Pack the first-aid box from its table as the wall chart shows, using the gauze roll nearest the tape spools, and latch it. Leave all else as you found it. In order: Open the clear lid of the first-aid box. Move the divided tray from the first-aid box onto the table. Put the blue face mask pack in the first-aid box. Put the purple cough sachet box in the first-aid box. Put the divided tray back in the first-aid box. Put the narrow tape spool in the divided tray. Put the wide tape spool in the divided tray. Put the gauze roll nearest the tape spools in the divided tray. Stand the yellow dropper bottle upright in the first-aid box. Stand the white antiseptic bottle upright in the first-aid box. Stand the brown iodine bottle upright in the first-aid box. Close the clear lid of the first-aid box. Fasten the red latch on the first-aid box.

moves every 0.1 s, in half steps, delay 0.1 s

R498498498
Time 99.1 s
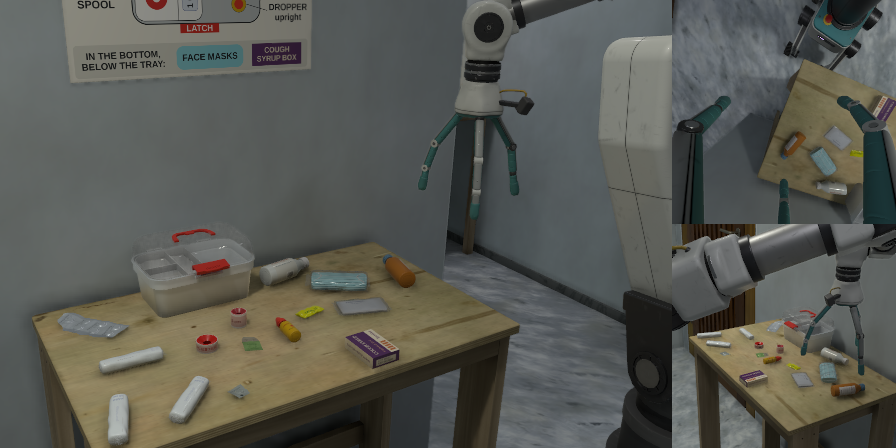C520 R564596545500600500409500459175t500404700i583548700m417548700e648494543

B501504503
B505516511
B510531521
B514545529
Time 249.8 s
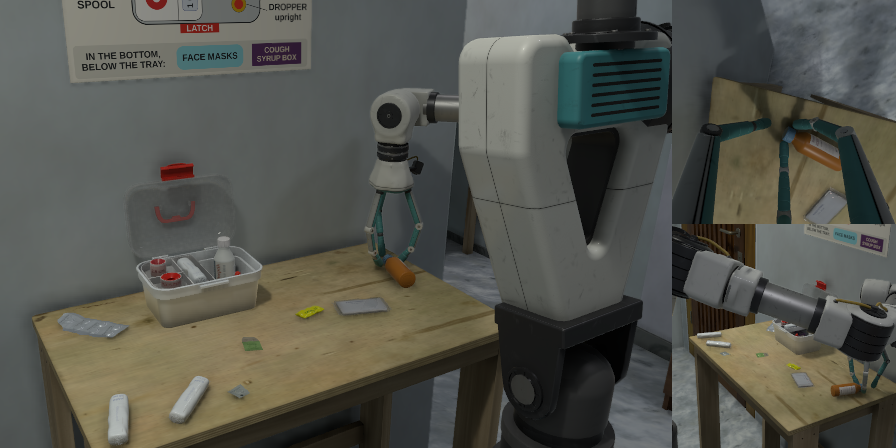C520 R531638570501600500529500404035t500471700i519511701m481511701e616558546

Ri495497500m505497500
Ri494497499m506496499
Ri493497498m506497498
Ri494498498
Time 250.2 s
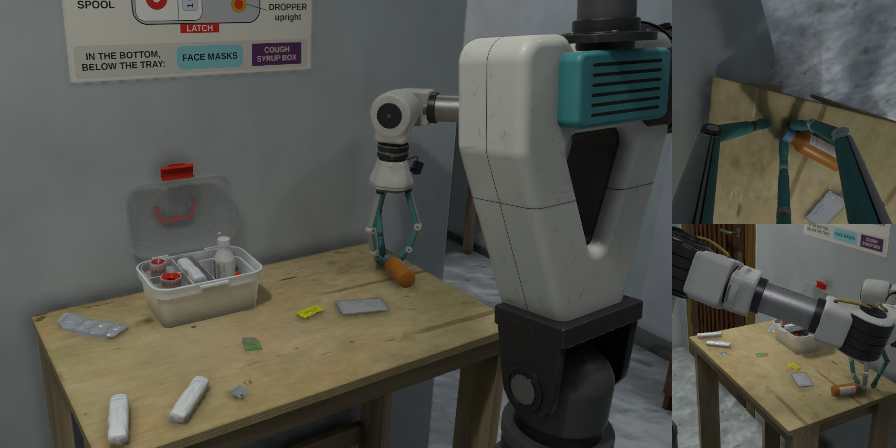C520 R531638570501600500529500404029t500471700i515507702m485508702e616558546

Ri494499499
Rm506500499
R500494496
R501484494
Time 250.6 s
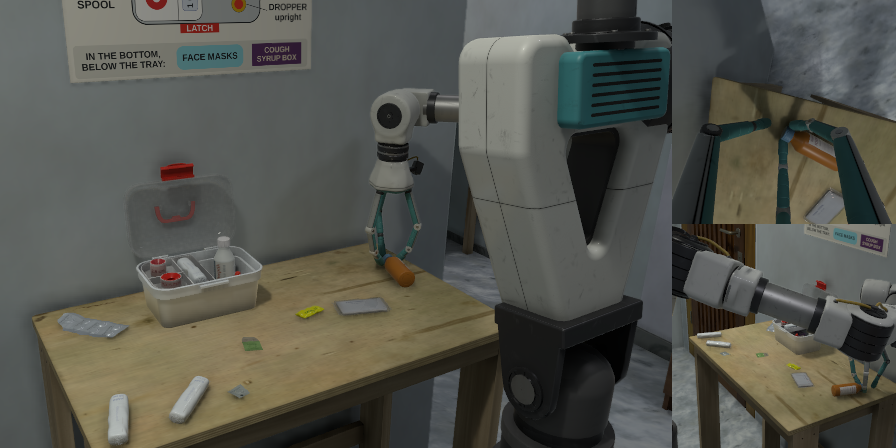C520 R531638570501600500529500404029t500471700i515507702m485507702e616558546

R501470492502500502500
R504444484
R506424476
R509418465502500500500
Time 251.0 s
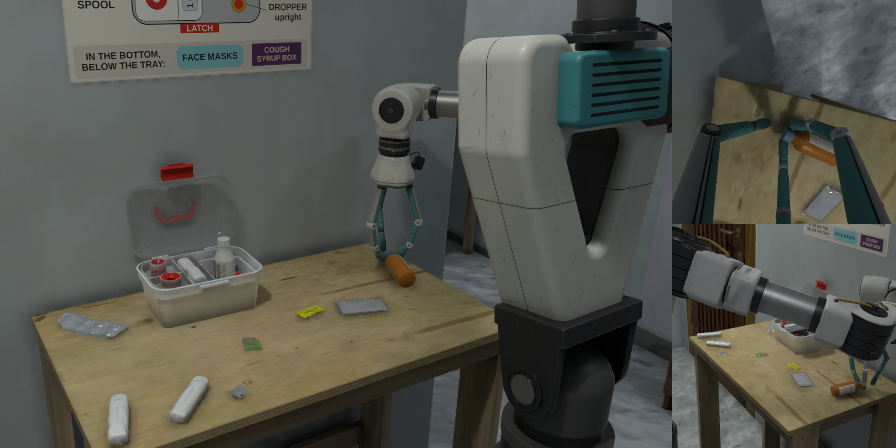C520 R531634569500600501529501404029t500471700i515507702m485508702e617556546

R512426457504500500500
R515444447510500503500
R515460443518500506500
R518474439524500506500
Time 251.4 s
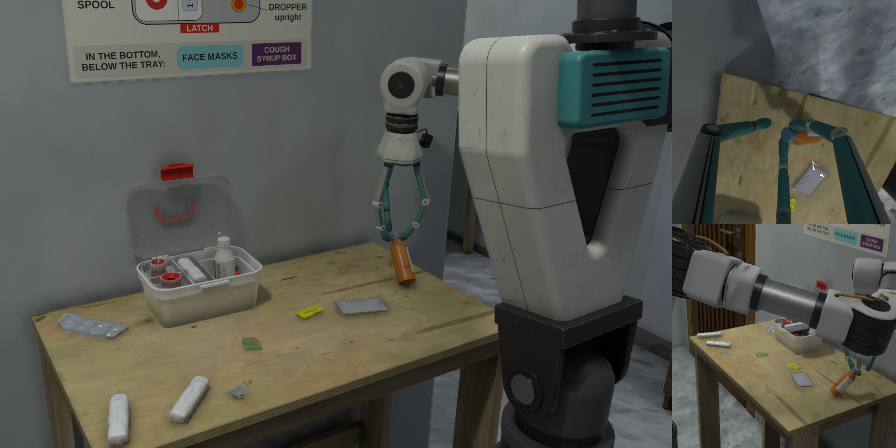C520 R533621563499600503529504404029t500471700i515507702m485508702e622552546

R516482441527500509500
R515488443529500509500
R515494447531500509500
R515498451531500509500
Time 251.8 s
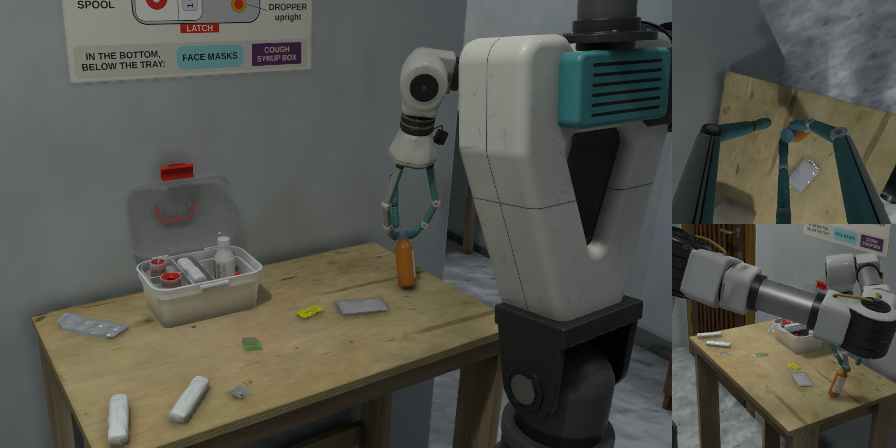C520 R536618553493597522528523407029t500471700i515507702m485508702e630550544

R512500457529500507500
R509502467524500506500
R504500474518500506500
hold
